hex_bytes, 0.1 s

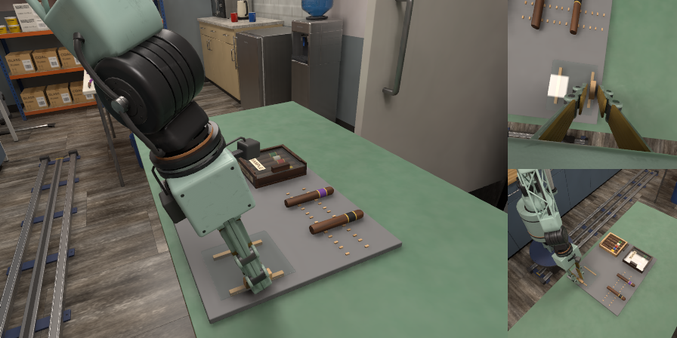R -22 407 392, 27 96 12, 40 0 -92, 28. Camera 1261, -3 49 87, 100 5 0

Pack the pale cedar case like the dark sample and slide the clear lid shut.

800800800800800800F5E
